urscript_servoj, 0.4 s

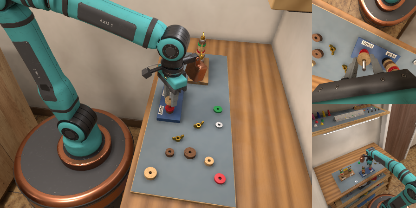R joints 8 -16 123 0 74 -43, 472 -61 89, 0 0 -100, -57 82 0, 36. Camera 496 -712 712, -8 70 -71, 99 12 0
servoj([0.1464, -0.2872, 2.1412, -0.0007, 1.2878, -0.7569])
rq_move(173)

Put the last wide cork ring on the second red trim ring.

servoj([0.1459, -0.2779, 2.1827, -0.0006, 1.2352, -0.7567])
rq_move(195)
